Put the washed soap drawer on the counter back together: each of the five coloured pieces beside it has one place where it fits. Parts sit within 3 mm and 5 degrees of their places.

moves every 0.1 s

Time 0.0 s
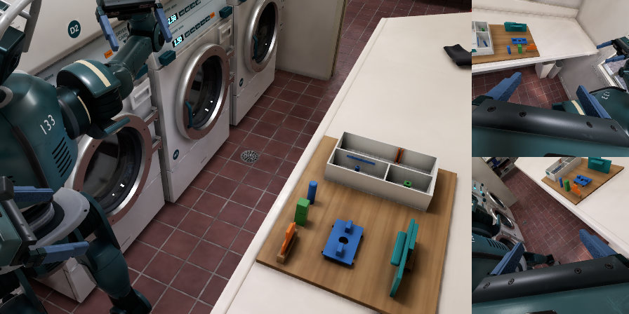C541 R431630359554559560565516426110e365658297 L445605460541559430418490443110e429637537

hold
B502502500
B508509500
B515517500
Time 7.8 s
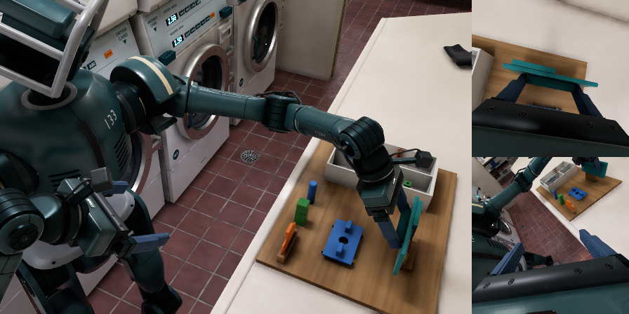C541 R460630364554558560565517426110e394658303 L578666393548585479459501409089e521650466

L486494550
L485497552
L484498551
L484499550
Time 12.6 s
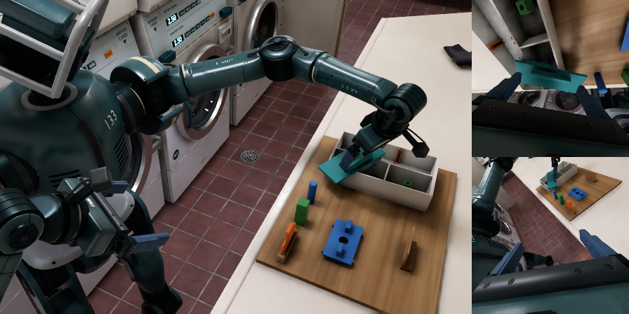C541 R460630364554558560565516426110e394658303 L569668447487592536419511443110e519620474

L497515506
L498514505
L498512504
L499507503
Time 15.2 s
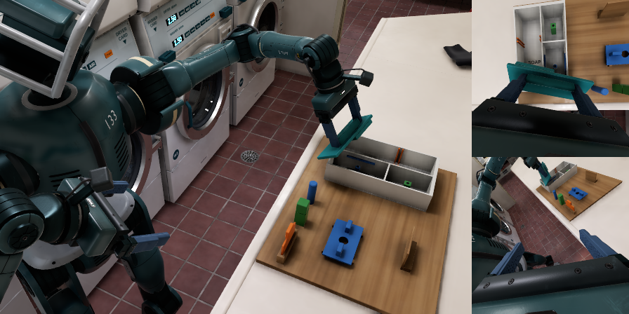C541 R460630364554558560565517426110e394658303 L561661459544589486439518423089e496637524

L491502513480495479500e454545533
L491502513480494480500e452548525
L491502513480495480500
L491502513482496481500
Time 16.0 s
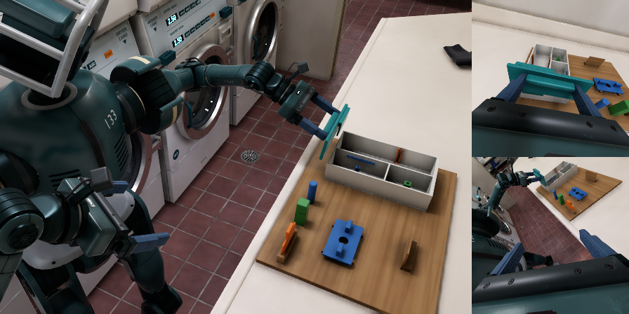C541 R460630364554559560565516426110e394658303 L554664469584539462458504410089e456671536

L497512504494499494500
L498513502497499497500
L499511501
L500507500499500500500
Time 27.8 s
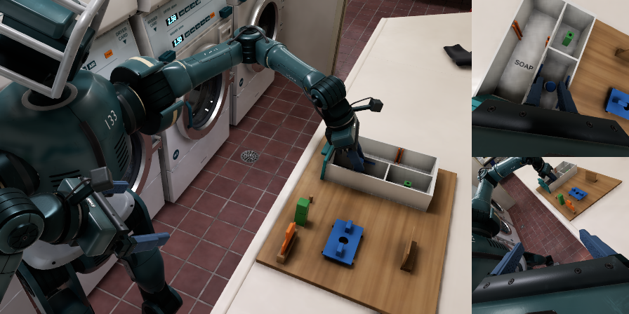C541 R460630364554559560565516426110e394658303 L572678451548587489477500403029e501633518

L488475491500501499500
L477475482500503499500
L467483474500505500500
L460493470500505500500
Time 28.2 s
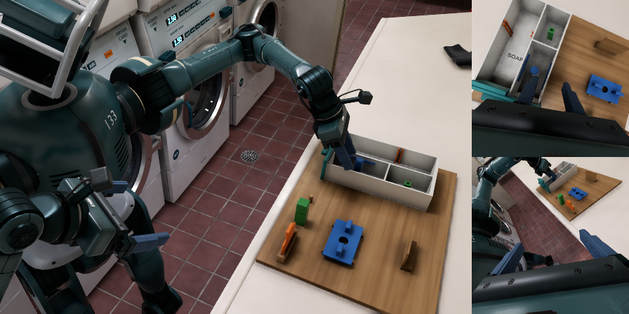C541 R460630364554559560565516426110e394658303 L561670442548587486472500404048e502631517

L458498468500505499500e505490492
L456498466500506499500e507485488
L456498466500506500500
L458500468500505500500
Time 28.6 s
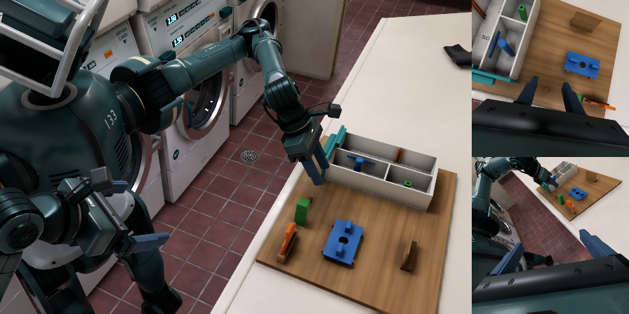C541 R460630364554559560565516426110e394658303 L542669427548586482464500407048e505626512

L462502470500505500500
L467503473500505500500
L477506481e507488483
L487506488499502500500e503492490
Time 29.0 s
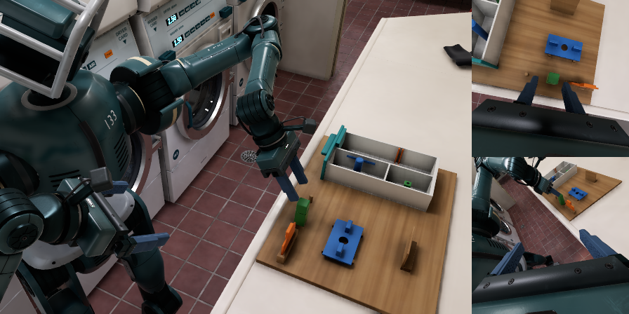C541 R460630364554559560565516426110e394658303 L530671417547586480459501409048e509620504

L494504494
L498503498
hold
hold
hold
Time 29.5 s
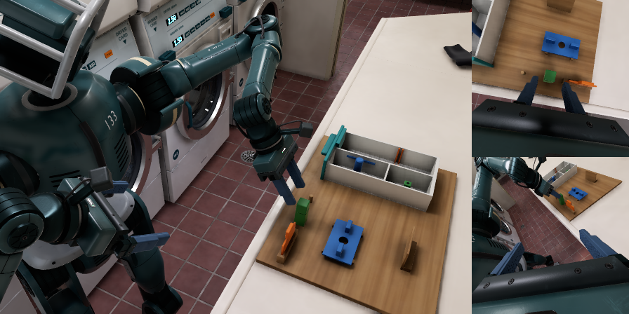C541 R460630364554559560565516426110e394658303 L529672416547586479459500409048e510619502

L505508499
L509515496500499500500
L510518495
L510517495
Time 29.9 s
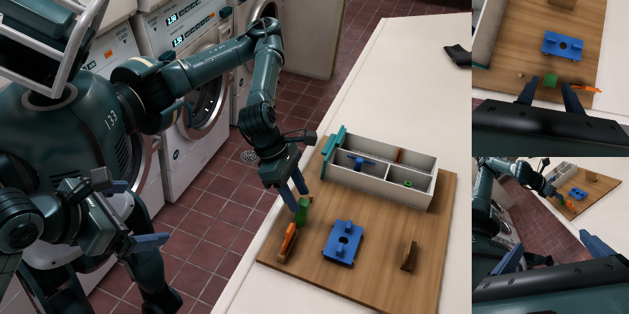C541 R460630364554559560565516426110e394658303 L532677415547586479460500409048e511621500

L507513497500500500500
L505508498500500500460
L502505499500500500460
L501502499500500500460
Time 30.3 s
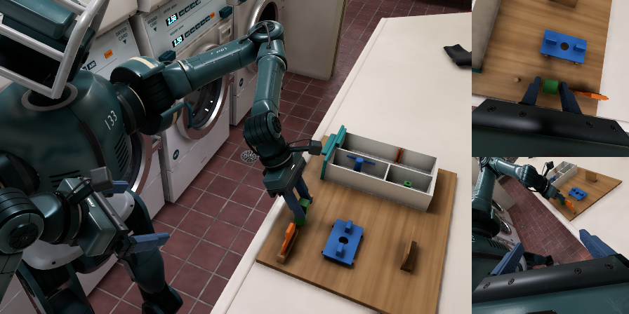C541 R460630365554559560565516426110e394658303 L535681414547586479460500409038e512622499

L500501500500500500467
hold
hold
hold
hold
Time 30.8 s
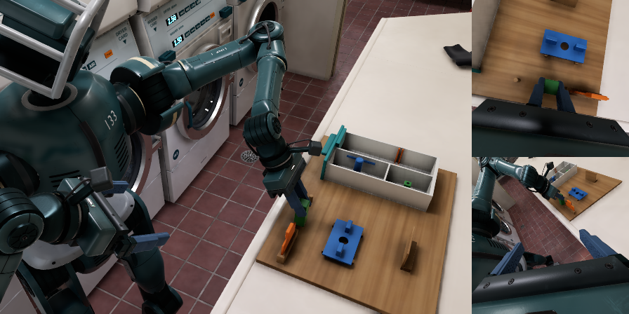C541 R460630364554559560565516426110e394658303 L535681414547586479460500409023e512622499

L500491500
L501480500
L506468502
L513463504e494490507
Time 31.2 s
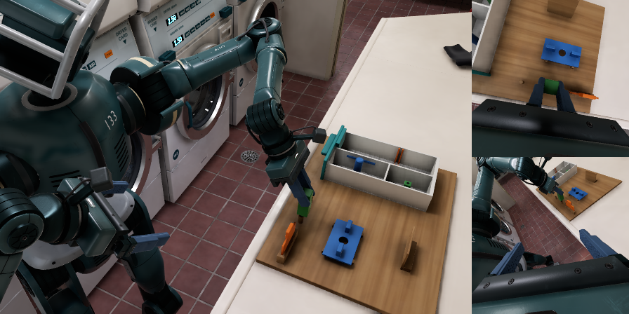C541 R460630364554558560565516426110e394658303 L536671414547586479459500409023e511620500

L527470509e494495510
L541481514e495502511
L548492517e496506511
L550497518
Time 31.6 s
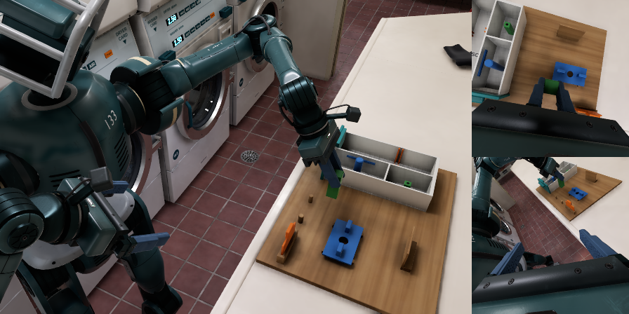C541 R460630364554559560565516426110e394658303 L551664420547586479459500409023e509620504

L550498518
L551499518
L550499517
L549500517
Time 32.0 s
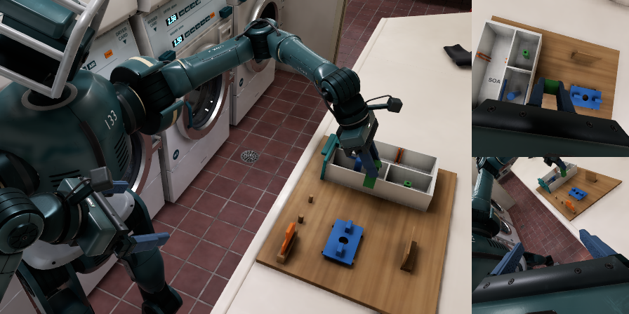C541 R460630364554559560565516426110e394658303 L576664429547586479459500409023e510622504

L548500517
L545501516e505497488
L539503513500501499500
L531504510
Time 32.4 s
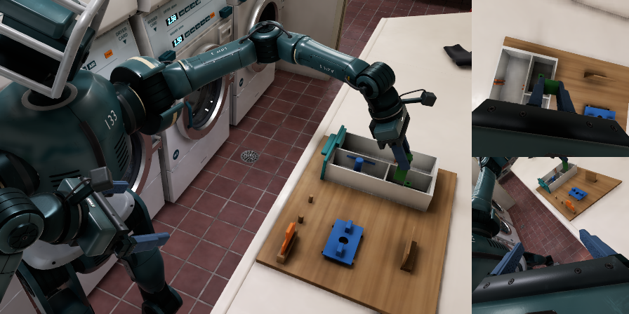C541 R460630364554559560565516426110e394658303 L594665436547586479459500409023e512622499

L522506507
L515506505
L508506503
L502506501
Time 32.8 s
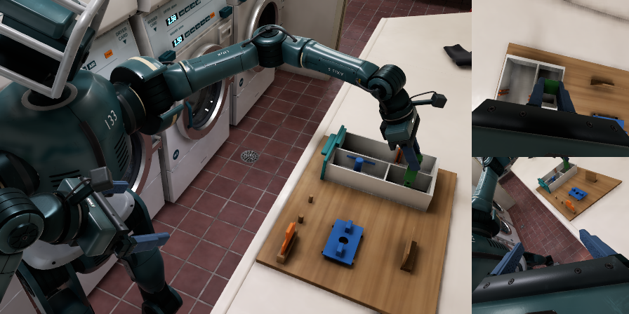C541 R460630364554559560565516426110e394658303 L600667439547586479459501409023e514623495

hold
L500502500
hold
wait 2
L500501500
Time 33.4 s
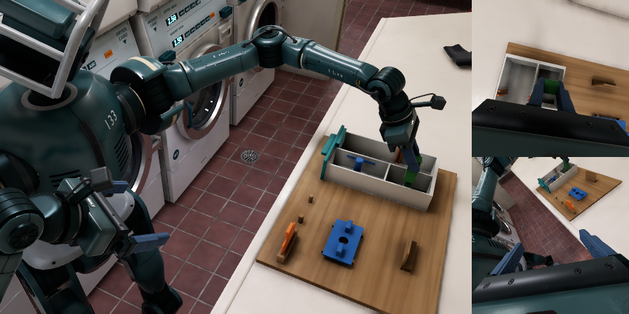C541 R460630364554559560565516426110e394658303 L600668439547586479459501409023e514623496

L501503500
L501505500499499501500
L501506500
L501506500500500500500
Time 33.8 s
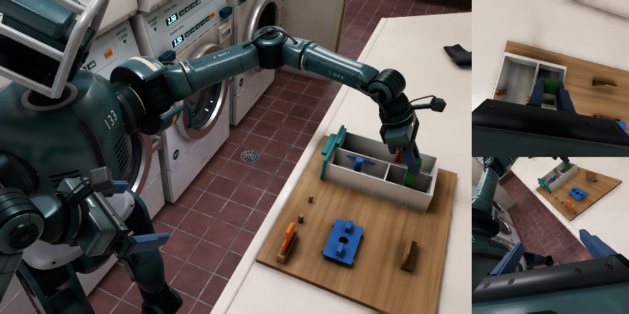C541 R460630364554559560565516426110e394658303 L600670439547586479460499409023e514624495

L501505500
L500505500
L500506500
L500506500
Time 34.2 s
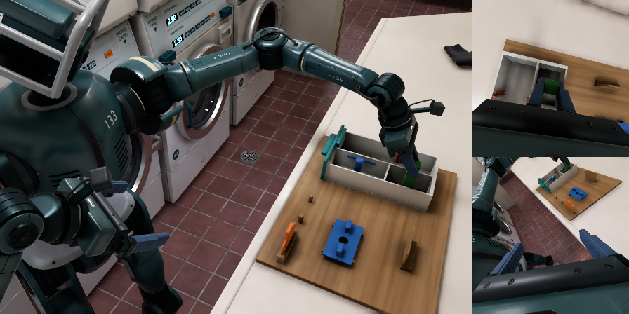C541 R460630364554559560565516426110e394658303 L600673439547586479459500409023e515625495

L500506500
L500506500
L500506500
L500505500
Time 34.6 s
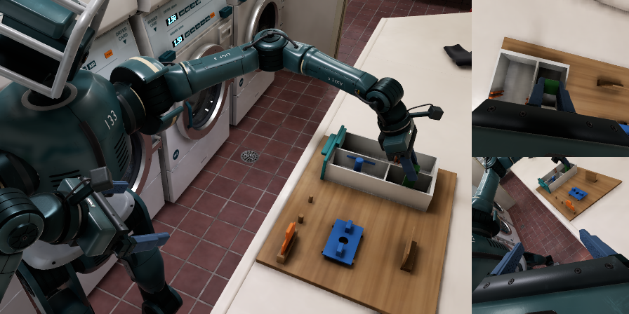C541 R460630364554559560565516426110e394658303 L600675439547586479459500409023e515626495

L500505500
L500506500
L500506500
L500506500
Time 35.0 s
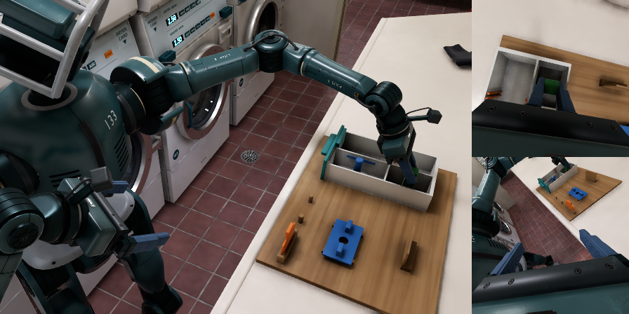C541 R460630364554559560565516426110e394658303 L600678439547586479459500409023e515626495

L500506500
L500506500
L500505500
L500504500500500500510
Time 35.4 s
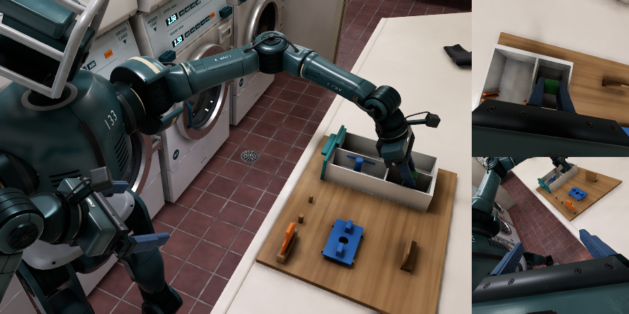C541 R460630364554559560565516426110e394658303 L600680439547586479459500409023e515627495

hold
hold
hold
hold
hold
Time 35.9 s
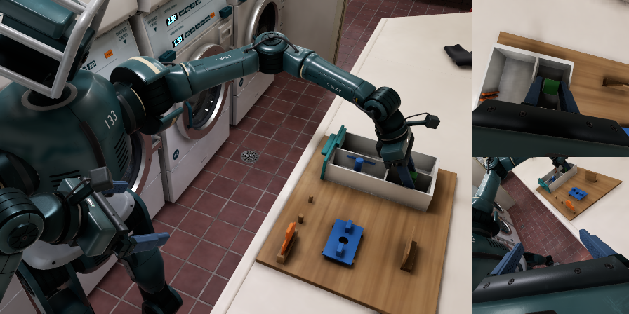C541 R460630364554559560565516426110e394658303 L600681439547586479459500409033e515627495

L500490500
L497481499500500500520
L486474494
L474475488e493488510
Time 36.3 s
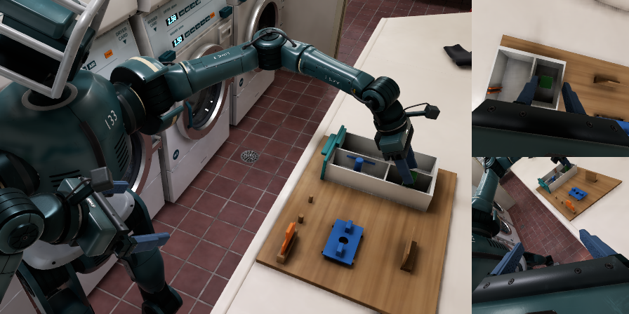C541 R460630364554559560565517426110e394658303 L596672437547586479459500409053e514625497

L463483482
L455492479
L452497478
L452498477500501500500
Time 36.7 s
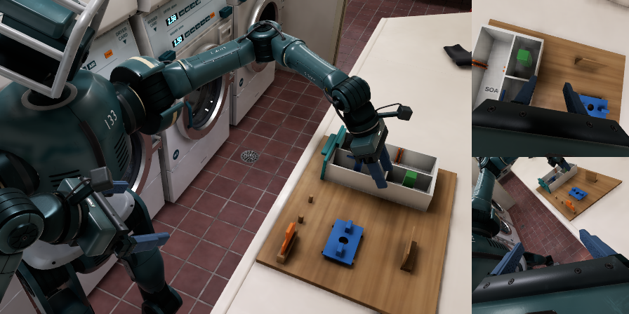C541 R460630365554559560565517426110e394658303 L577669427547586479459500409053e511623502

L451498476
L451497476e499492498
L452497477500500500500e500489494
L452497477
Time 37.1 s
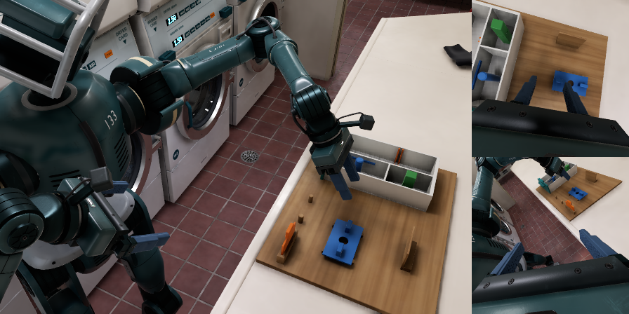C541 R460630364554559560565516426110e394658303 L556667416548585478459500409053e511620501

L451498477
L451498476500501500500
L452498476e504484478
L453499477e503481474
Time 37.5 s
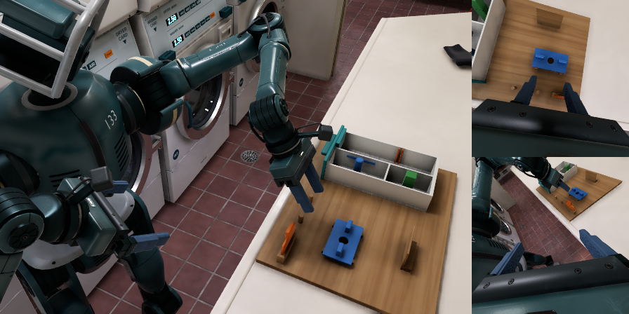C541 R460630364554559560565516426110e394658303 L535666405548585478458500409053e512615494

L458501479
L463503481
L474505486
L485506491
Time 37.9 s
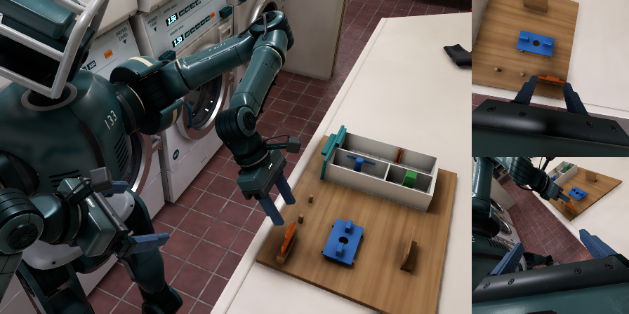C541 R460630364554559560565516426110e394658303 L521667398548585478458500409053e514609482

L493505496
hold
L500501500
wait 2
L501500500
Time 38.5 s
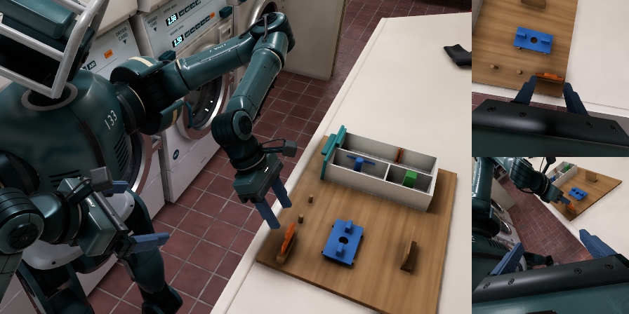C541 R460630364554559560565516426110e394658303 L520668397548585478458500409053e514609480

L501501499
L504507497
L508514496500499500500
L510517495
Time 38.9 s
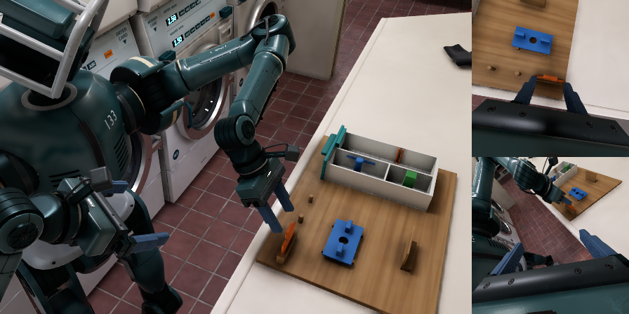C541 R460630364554559560565516426110e394658303 L522672396548585478458500409053e515610479

L510516495500499500500
L507513497e502503496
L504508498500500500460e501501498
L502504498500500500460e500499497
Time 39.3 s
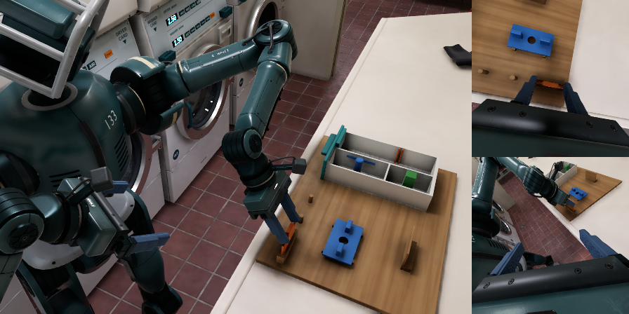C541 R460630364554559560565516426110e394658303 L525677395548585479459500409049e516612477

L501503499500500500460e500500498
L501501500500500500460
hold
hold
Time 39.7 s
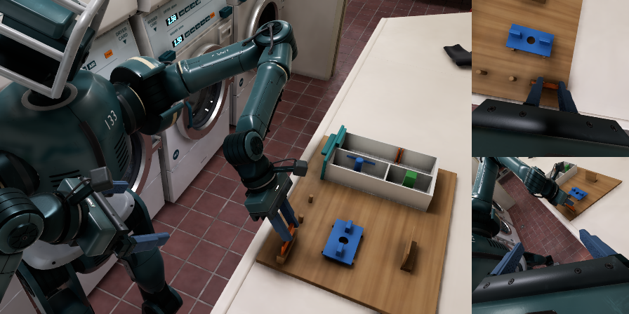C541 R460630364554559560565516426110e394658303 L526678394548585479459500409029e516612477

L500490500
L501480501
L506469505
L514465512500500499500
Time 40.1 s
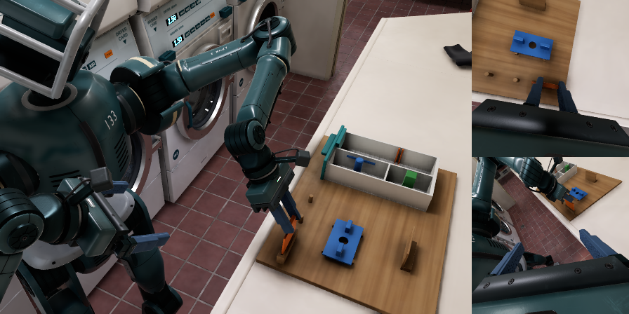C541 R460630364554558560565516426110e394658303 L527670395548585479459500409029e515610480

L526474522
L537487531e494511537
L542495535e493515538
L542496535e492517535
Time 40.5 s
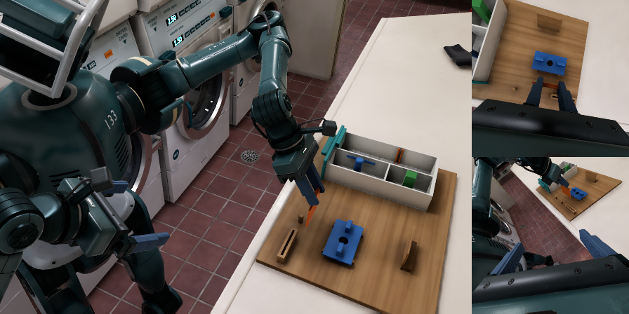C541 R460630365554558560565516426110e394658303 L541662408548585479459500409029e512614494

L541496534e492517530
L541496535500500500500e492516525
L541495535e492514522
L541495535e493512517
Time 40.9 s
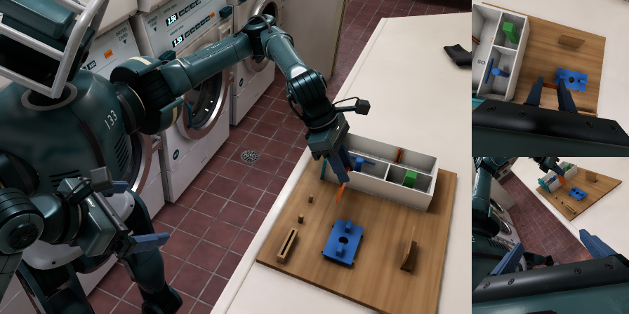C541 R460630364554558560565516426110e394658303 L558661423547585478459500409029e508621506

L542495535e494511514
L542496535e496508509
L542496535e497505506
L541496535e498504504
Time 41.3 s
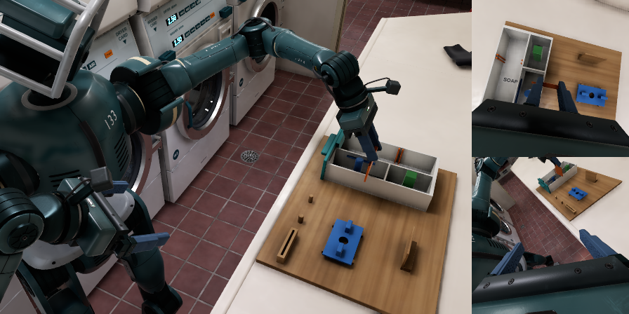C541 R460630364554559560565516426110e394658303 L576659439547585478459500409029e506624510

L540496533e500502500
L538498531e502500497
L533500527e503499495
L527501522e504499494
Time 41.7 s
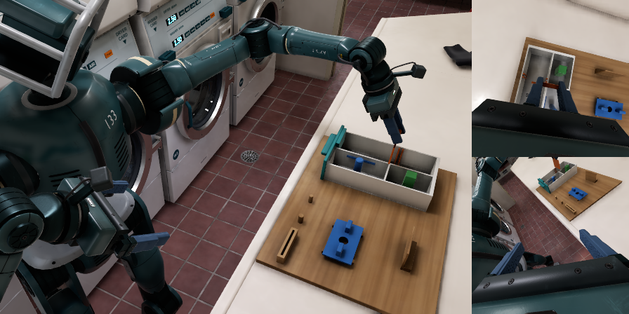C541 R460630364554559560565516426110e394658303 L592658454547585478459500409029e507625509

L519504516e502500496
L513505511
L507506506
L502505502
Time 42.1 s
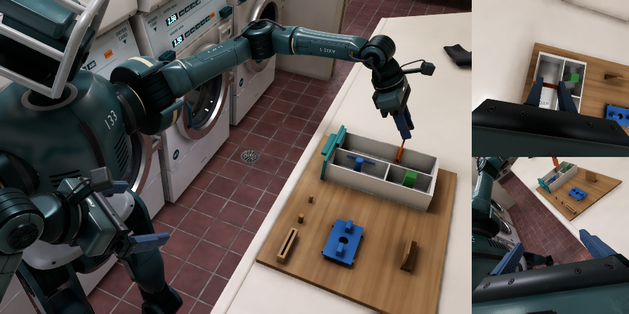C541 R460630364554559560565516426110e394658303 L599660459548585479459500409029e508625508

L500504500
hold
L500501500
hold
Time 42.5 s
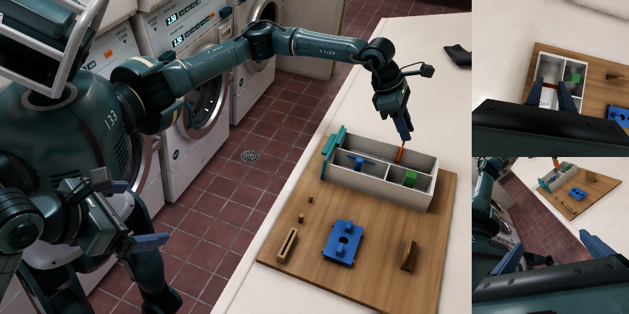C541 R460630364554559560565516426110e394658303 L599662459548585479459500409029e508625508

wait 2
L500501500
L500503500499500500500
L500505500
L500505500
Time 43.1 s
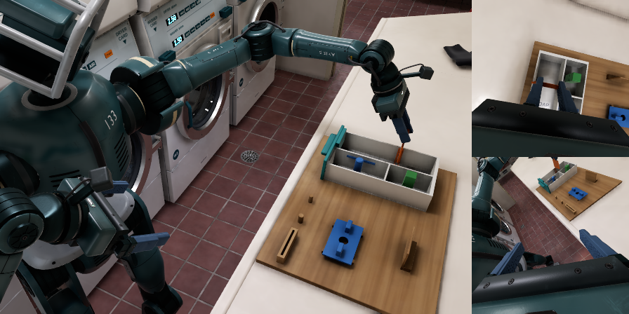C541 R460630365554559560565516426110e394658303 L599663459548585478459499409029e508626508

L500505500
L500505500
L500505500
L500506500
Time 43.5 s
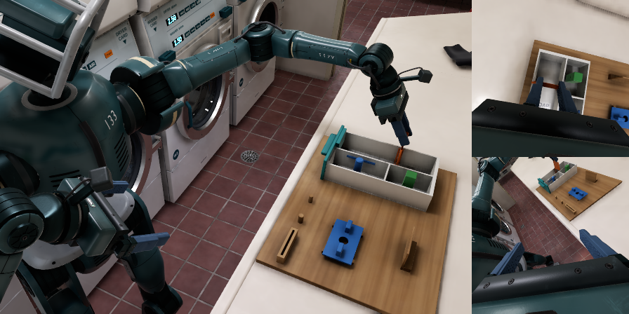C541 R460630364554559560565516426110e394658303 L599665459548585478459499409029e508626509

L500506500
L500505500
L500505500
L500505500
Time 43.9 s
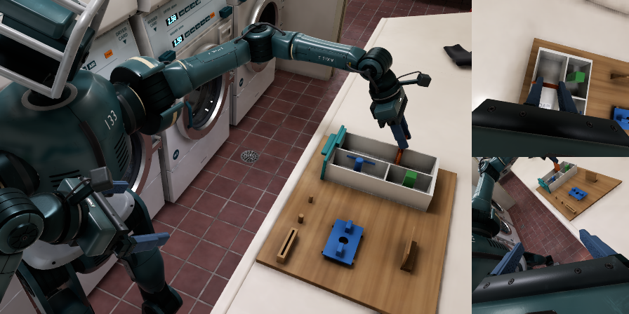C541 R460630364554559560565516426110e394658303 L599668459548585478459500409029e508627509

L500505500
L500505500
L500506500
L500506500
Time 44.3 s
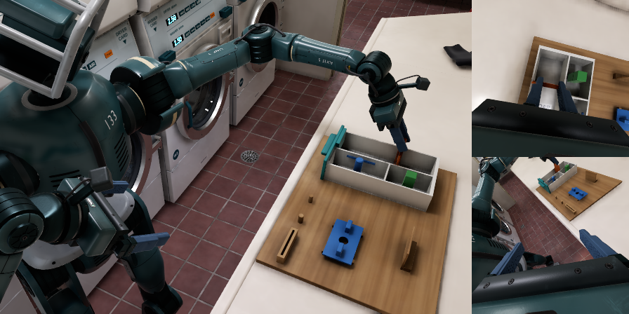C541 R460630364554559560565516426110e394658303 L599670459548585478459500409029e508628509

L500505500
L500505500
L499505500
L499505500
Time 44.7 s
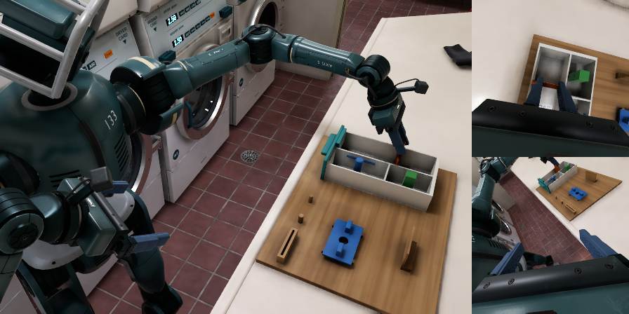C541 R460630364554559560565516426110e394658303 L599672459548585478459500409029e508629509

L500505500
L500506500
L500506500
L500505500
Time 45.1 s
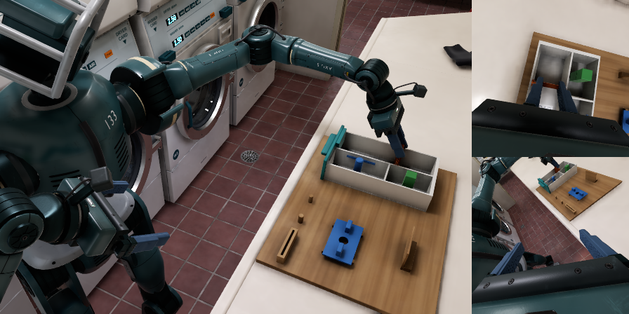C541 R460630364554559560565516426110e394658303 L599675459548585478459500409029e508629510

L500505500
L500505500
L500504500500500500512
hold
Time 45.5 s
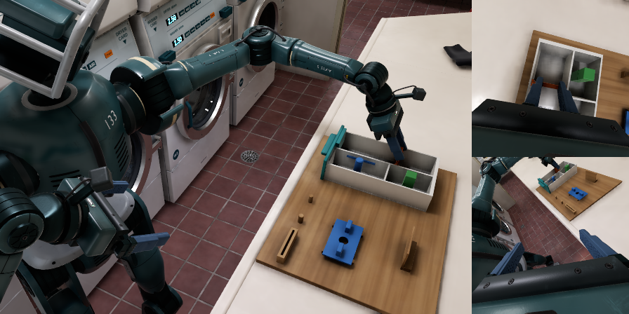C541 R460630364554559560565516426110e394658303 L599677459548585478459500409035e508630510

hold
hold
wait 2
L500491500
L498482498500500500540
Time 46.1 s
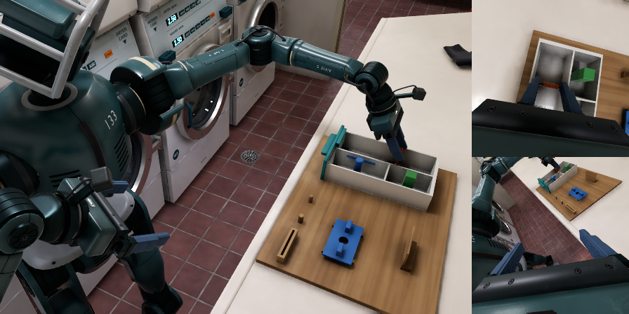C541 R460630364554559560565516426110e394658303 L598676459548585478459500409041e508630510

L491477489500500500540
L482478479500501500540
L473488469501501500540e498493501
L468499464501500500540e500495499
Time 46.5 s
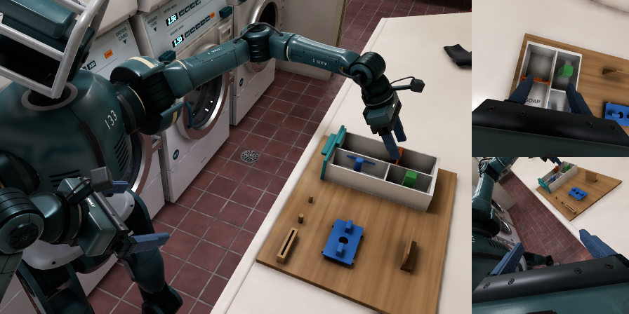C541 R460630365554559560565517426110e394658303 L591667451548585478458500409070e507627510

L466505461500500501540e502496496
L465506460500500501500e503494493
L465505460
L465505461
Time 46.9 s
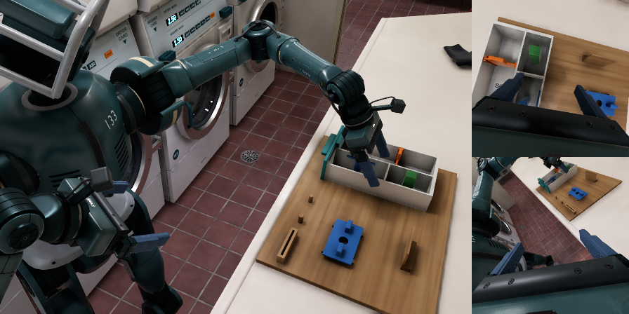C541 R460630364554559560565516426110e394658303 L577669433548585479459500409106e508625507

L466506462
L466505461500500501500
L466505460e509486475
L466507461e509486471
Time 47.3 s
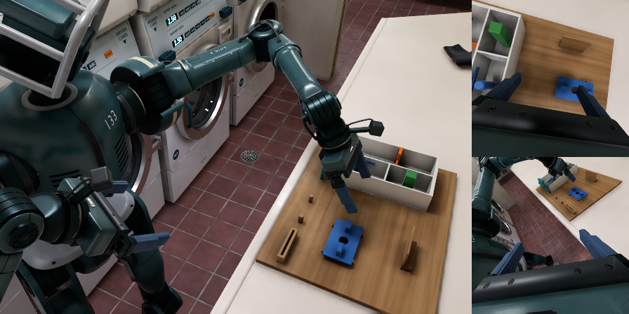C541 R460630365554559560565516426110e394658303 L562671416547586479459500409110e512620498

L470508465e508489472
L476509471500501501500
L484509479
L491508488
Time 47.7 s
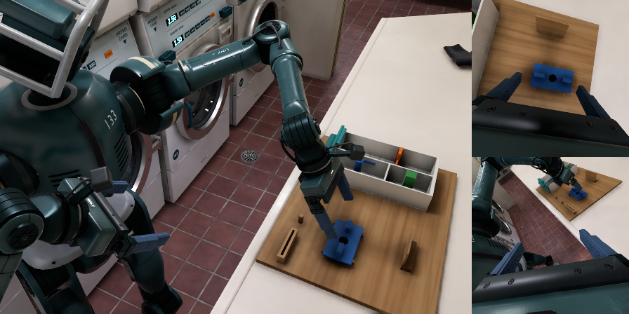C541 R460630364554559560565516426110e394658303 L552675402547586479458500409110e515617488

L497505495500500500500
L499503498
hold
hold
